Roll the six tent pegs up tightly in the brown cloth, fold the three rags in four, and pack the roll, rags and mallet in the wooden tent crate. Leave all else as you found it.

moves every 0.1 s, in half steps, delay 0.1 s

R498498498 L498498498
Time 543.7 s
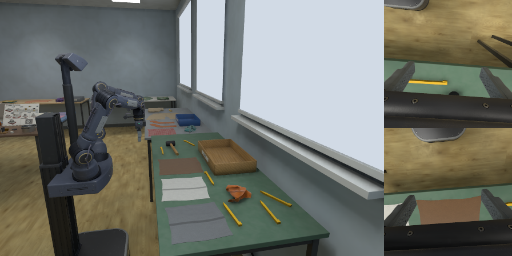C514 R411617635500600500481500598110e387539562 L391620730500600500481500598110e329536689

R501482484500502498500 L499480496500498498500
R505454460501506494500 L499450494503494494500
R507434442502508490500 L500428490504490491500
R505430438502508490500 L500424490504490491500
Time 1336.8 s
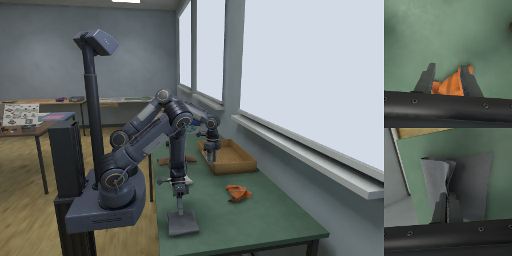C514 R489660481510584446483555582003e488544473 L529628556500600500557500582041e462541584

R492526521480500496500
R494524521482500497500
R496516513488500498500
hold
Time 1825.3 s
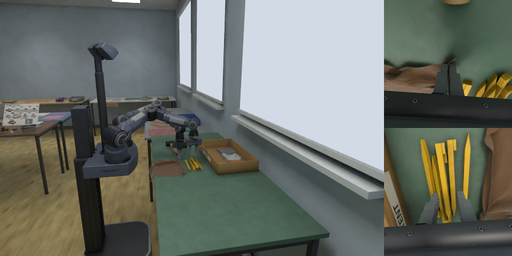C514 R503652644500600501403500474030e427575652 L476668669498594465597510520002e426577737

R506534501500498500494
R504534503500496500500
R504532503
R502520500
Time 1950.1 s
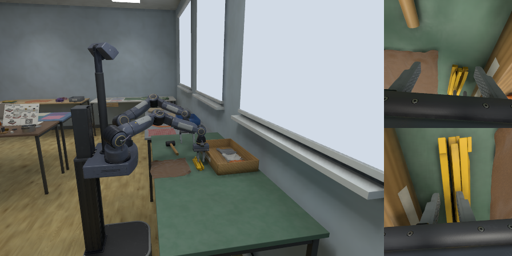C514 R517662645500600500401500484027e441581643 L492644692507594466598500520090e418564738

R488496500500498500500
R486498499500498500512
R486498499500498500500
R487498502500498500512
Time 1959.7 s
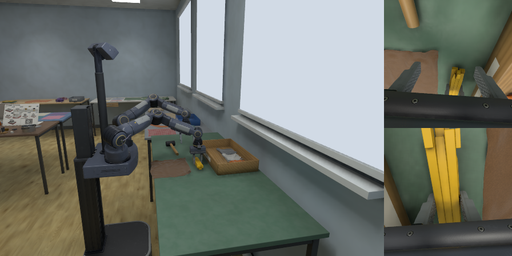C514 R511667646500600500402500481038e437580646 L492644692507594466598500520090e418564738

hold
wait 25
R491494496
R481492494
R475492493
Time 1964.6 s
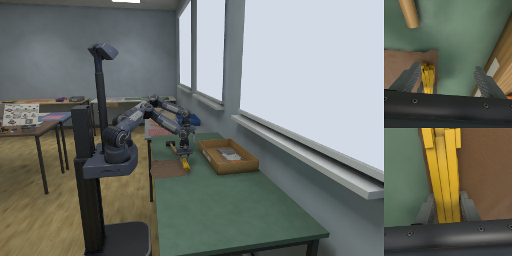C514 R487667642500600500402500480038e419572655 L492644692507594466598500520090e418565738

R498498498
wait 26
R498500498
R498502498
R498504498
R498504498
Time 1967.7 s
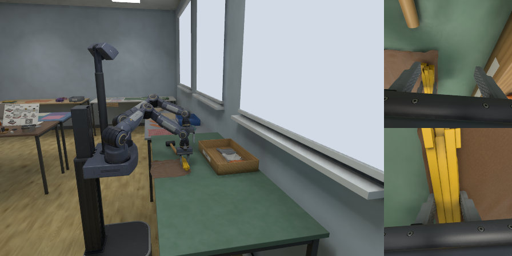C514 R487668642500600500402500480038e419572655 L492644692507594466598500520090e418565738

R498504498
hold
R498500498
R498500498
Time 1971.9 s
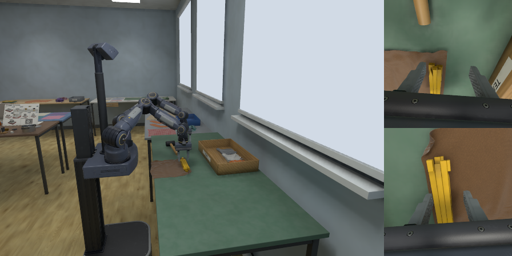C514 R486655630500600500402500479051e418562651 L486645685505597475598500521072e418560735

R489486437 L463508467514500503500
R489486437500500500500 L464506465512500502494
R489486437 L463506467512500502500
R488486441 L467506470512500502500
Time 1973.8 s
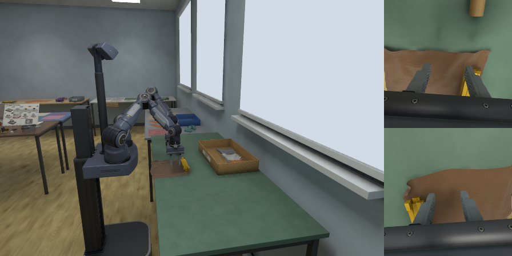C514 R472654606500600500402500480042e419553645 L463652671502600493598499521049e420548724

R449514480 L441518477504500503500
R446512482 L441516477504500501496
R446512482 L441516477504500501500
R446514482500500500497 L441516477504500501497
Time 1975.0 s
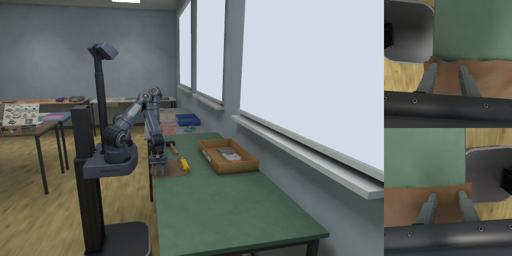C514 R447667598500600500402500480036e419552645 L434667660500600500598500520036e428548710

hold
hold
R519474506500500500491
R543454512500500500484
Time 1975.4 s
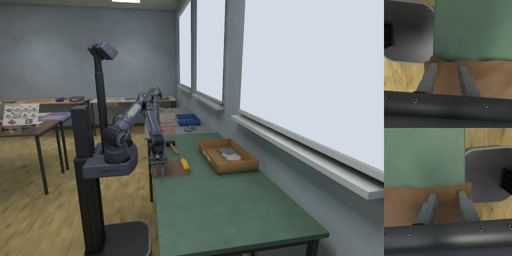C514 R448666598500600500402500480036e419552645 L434667661500600500598500520036e428548710

R558458519e485494503
R563474524500500500477e498512510
R568484527
R572488529500500500495
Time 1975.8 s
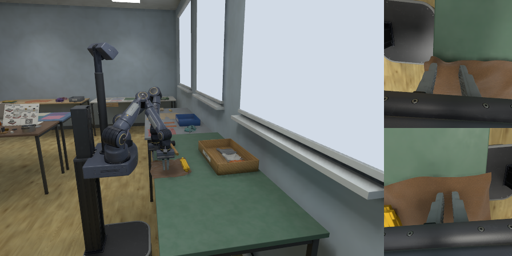C514 R461659603500600500402500479013e416551645 L434667661500600500598500520036e428548710

R568490529
R570490529500500498494
R570490529
R569492533
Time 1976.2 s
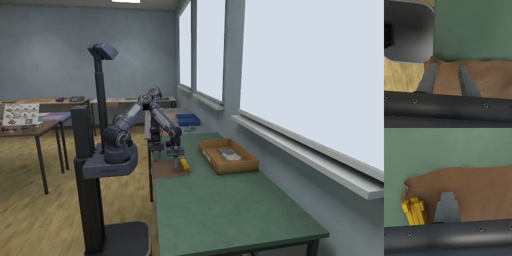C514 R476657609500600500402500479000e421555646 L434667661500600500598500520036e428548710

R566500537
R560506539
R534506525
R511502508
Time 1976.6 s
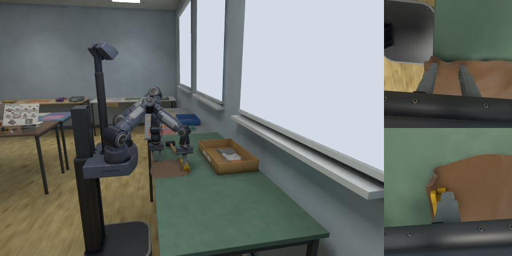C514 R489657617500600500402500479000e426560646 L434667661500600500598500520036e428548710

hold
hold
R496506487e506508501
R494516477
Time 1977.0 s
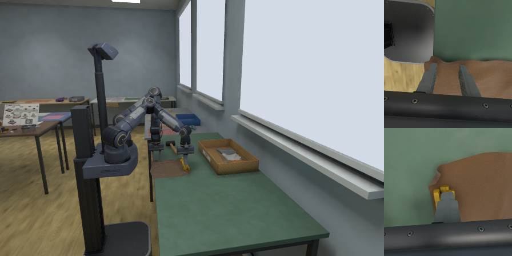C514 R490657617500600500402500479000e427561646 L434667661500600500598500520036e428548710

R493520472
R493520474
R493524480
R496530489
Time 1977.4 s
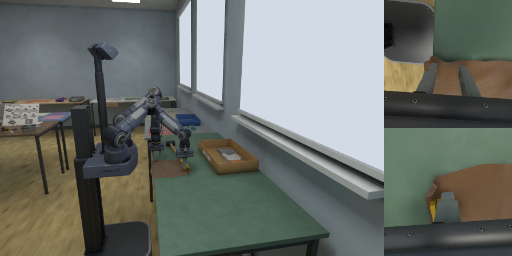C514 R489662612500600500402500479000e430562645 L434667661500600500598500520036e428548710

R499532494
R498530498
R498518500
hold
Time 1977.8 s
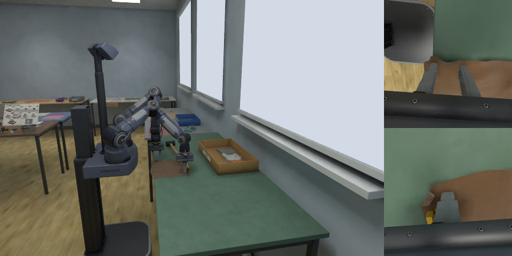C514 R489669611500600500402500479000e433566644 L434667661500600500598500520036e428548710

hold
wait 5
R504498499
R510500500
R512500500
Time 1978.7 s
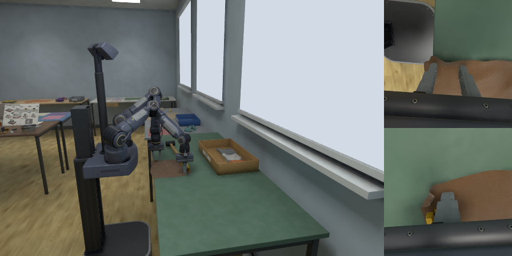C514 R489669611500600500402500479000e433566644 L434667661500600500598500520036e428548710

R512500500500500502500
R510500500
R510502500
R510500500
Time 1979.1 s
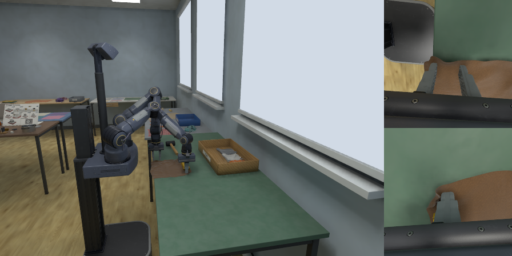C514 R492669611499600500402499480000e435568644 L434667661500600500598500520036e428548710

R512500500
R512500500
R510500500
R510500500
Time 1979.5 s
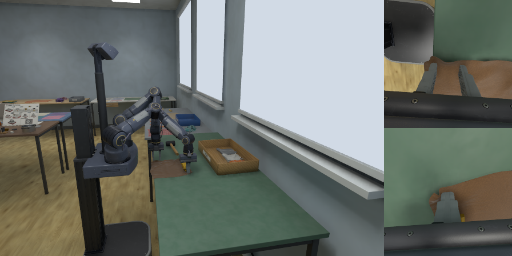C514 R495669611499600500402499480000e436569643 L434667661500600500598500520036e428548710

R512500500
R512500500
R512498500
R511498498
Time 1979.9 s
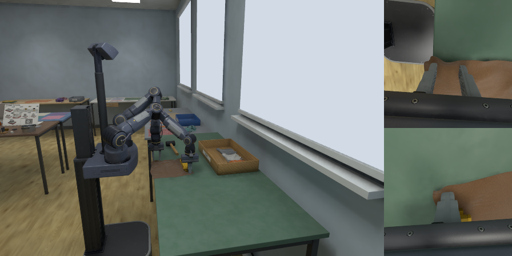C514 R498670612499600500402499480000e438570642 L434667661500600500598500520036e428548710

R511498498
R506500499
hold
hold
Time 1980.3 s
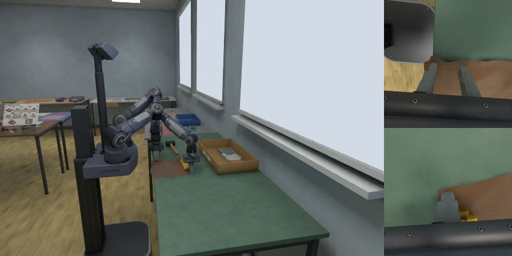C514 R500670612499600500402499480000e439571641 L434667661500600500598500520036e428548710

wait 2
R498502500
R498506500
R498506498
R498504498
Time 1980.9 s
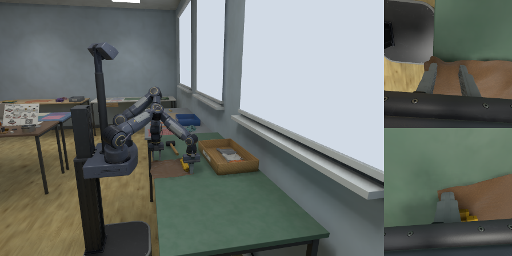C514 R500670612499600500402499480000e440571641 L434667661500600500598500520036e428548710

R498506500
R498504500
hold
hold
hold
R498502500
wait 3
R498484498
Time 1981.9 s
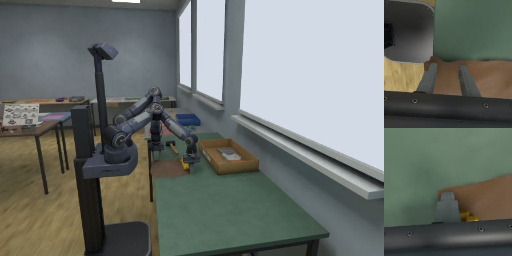C514 R500671612499600500402499480000e440572641 L434667661500600500598500520036e428548710

R496470497502500498510
R492464497502502498506
R485466495500502500508
R478468496500500500500
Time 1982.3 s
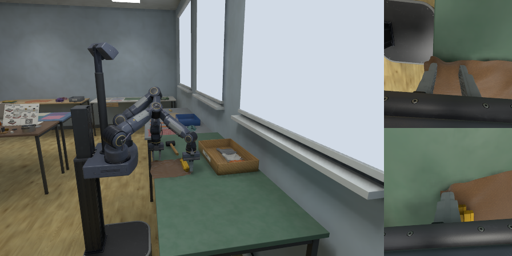C514 R499665611500600501402500480000e438568641 L434667661500600500598500520036e428548710

R473472493500500500505
R471472493
R473472493
R482482497
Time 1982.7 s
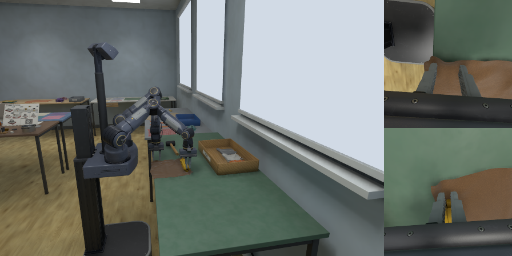C514 R494659610500600501402500480009e434563642 L434667661500600500598500520036e428548710

hold
hold
hold
R467502490500498500506
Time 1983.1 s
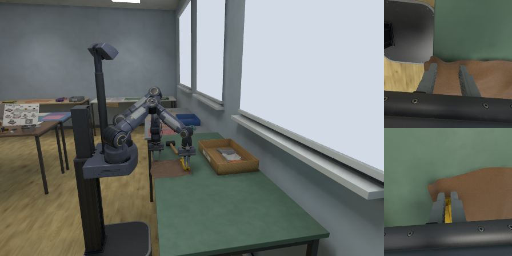C514 R492657610500600501402500480009e432561642 L434667661500600500598500520036e428548710

R436502482500498500511
R422502480
R422502480500500500516
R425504478e470482507
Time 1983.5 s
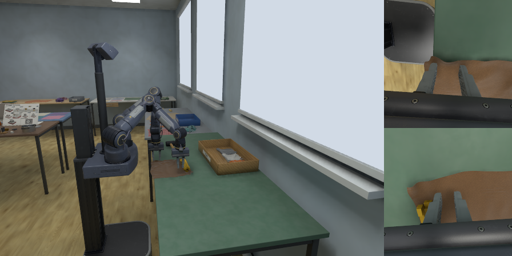C514 R480658607500600501402500480025e427556643 L434667661500600500598500520036e428548710

R423504478500500500505e470482507
R423504478
R423504478500500500504
R427506478
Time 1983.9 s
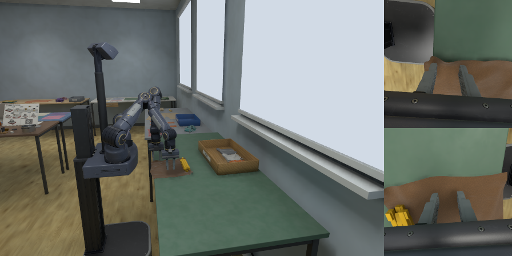C514 R464659602500600501402501480034e421552644 L434667661500600500598500520036e428548710

R428512481
R436530482e502504500
R448544484498500502500e518520503
R469534490e518518503
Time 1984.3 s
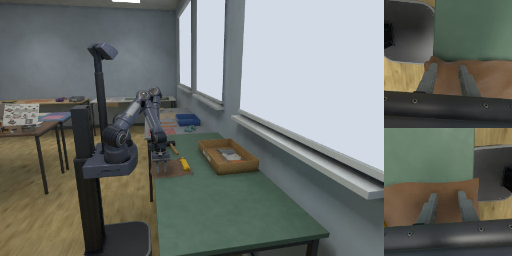C514 R450664598500600500402501480034e418548643 L434667660500600500598500520036e428548710

hold
R496500499
hold
R498500500 L498500500500500500497
R498506500 L500506500
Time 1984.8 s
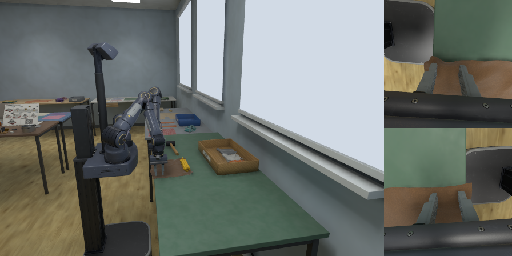C514 R448667598500600500402500480034e420551643 L434667661500600500598500520036e428548710

R498512500 L502512500502498500500
R498510500502500500500 L500510498
L498502498500500500500
hold
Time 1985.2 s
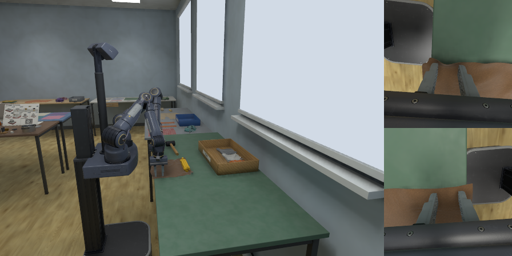C514 R448669598500600500402500480034e422552643 L435669661500600500598500521033e429549709

R498498500
hold
hold
L500500498
R500502500500500498500 L500502498
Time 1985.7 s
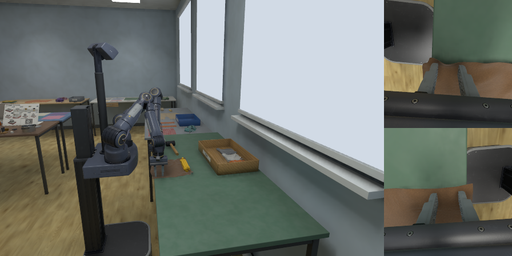C514 R448669598500600501402500480034e422552643 L435669661500600500598500521033e429549709

R500506500 L500506498
R498508498 L498508500
R498506498498500500500 L498506500
hold
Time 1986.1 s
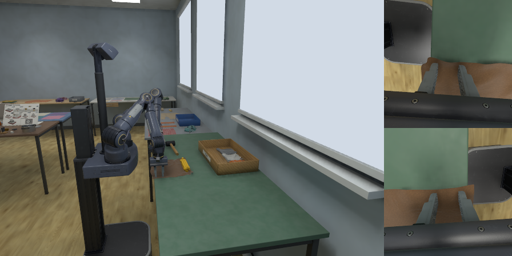C514 R448670598500600500402500480034e423552643 L435670661500600500598500521033e430550709

R498500500 L500500498
hold
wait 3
R498502500 L498502500
R498504500
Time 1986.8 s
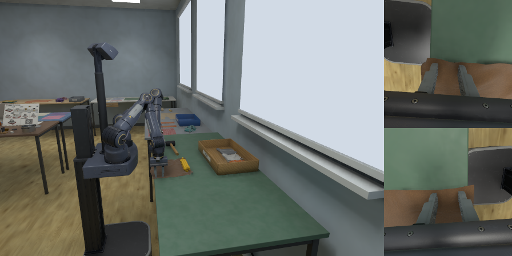C514 R448670598500600500402500480034e423553643 L435670660500600500598500521033e430550709

L498504500
R498504500500500500494 L498504500500500500496
hold
L498502500
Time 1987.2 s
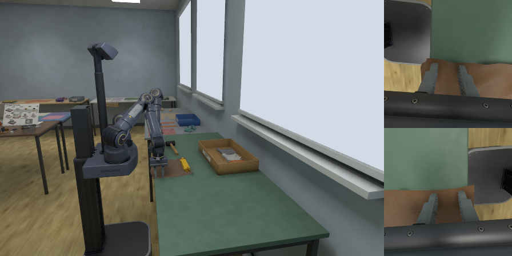C514 R448671598500600500402500480034e423553643 L435670660500600500598500521033e431550709

hold
hold
R500502498
R500502498502500498496 L498502500500500500495
R502502500 L500502500
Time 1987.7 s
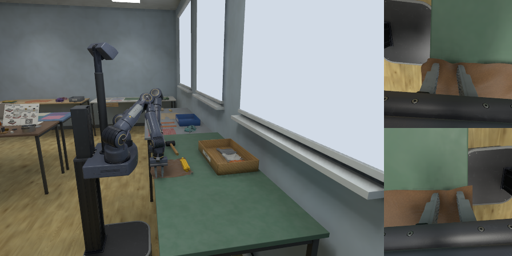C514 R448670598500600500402500480028e423553643 L435670661500600500598500521029e430550709

R502502500500500500496 L502502500500500500495
R504502501
R504502501500500500495 L502504500500500500496
R504504501 L504502501
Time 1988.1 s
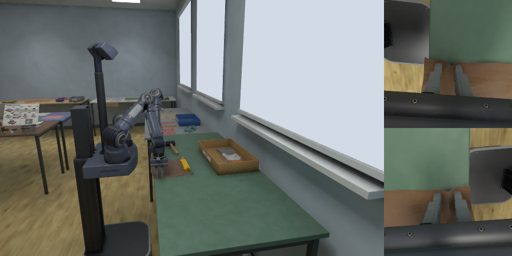C514 R448670598500600500402500479021e423553643 L435670661500600500598500521020e430550709

R504504501500500498496 L504502501500500500495
R506502499 L506502501
R504502499500500500497 L504502501500500500497
R504502501 L504502499
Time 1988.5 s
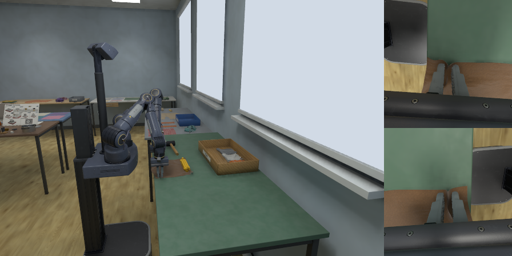C514 R449670598501600500402501479012e423553643 L436670661500600500598500520012e430551709

R504502501500500500497 L504502499500500500497
R504504501 L504502501
R504504499 L504504501
R506502499 L504502501
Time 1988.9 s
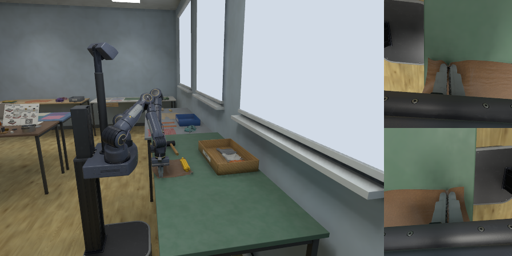C514 R450671599500600500402500479002e424553643 L437670661500600500598500520003e430551710

R506502499 L506502501
R504504501
R504504501 L504504503
hold
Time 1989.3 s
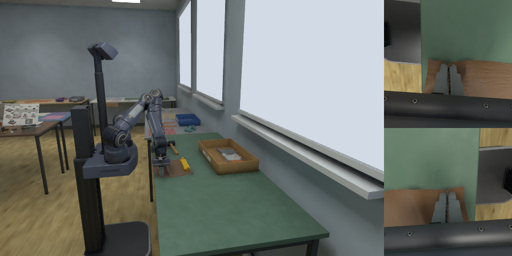C514 R451671599500600500402500479002e424553643 L439670661500600500598500520002e430551710

R500502498
L500502500
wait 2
R500502498500500498497 L498502500502500500497
hold
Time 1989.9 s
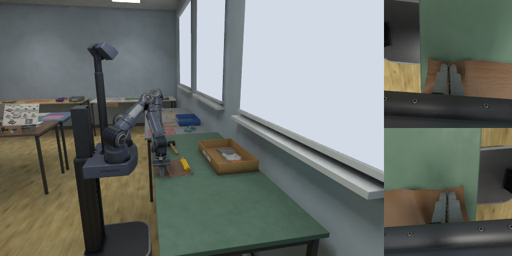C514 R452670599500600500402500479002e424553643 L439670661500600499598500520002e430551710

hold
hold
hold
hold
R504488503500502502500 L506488501
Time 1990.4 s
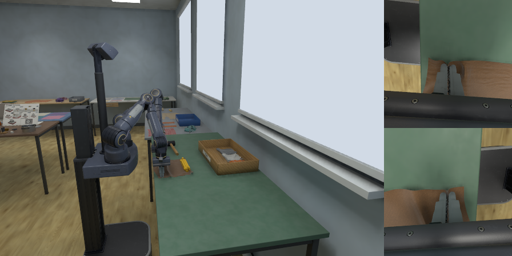C514 R452670599501600500402501479002e424553643 L439670661500600500598500520002e430551710

R511472506 L514474503500500498500
R517464505 L518466503
R517466505 L518466503
R520468504 L522466504
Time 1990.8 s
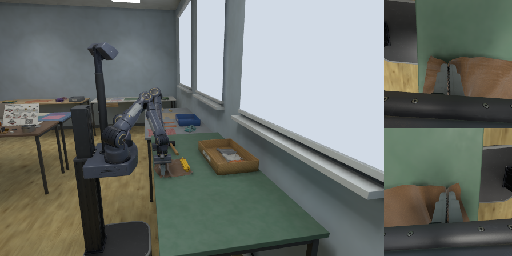C514 R454666600500600500402500480002e421551643 L441666662501600500598499520002e428549711

R524470504 L524468504
R526470505 L526470505
R526472505 L526474505
R526474505 L526474505
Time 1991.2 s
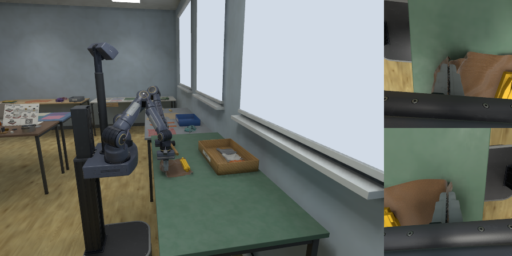C514 R460659601500600500402500480002e418548642 L447659663500600500598500520002e424546714

R528474505 L528474505
R528474505 L528472505
R528474505 L528474505
R530478505e506508503 L530478505
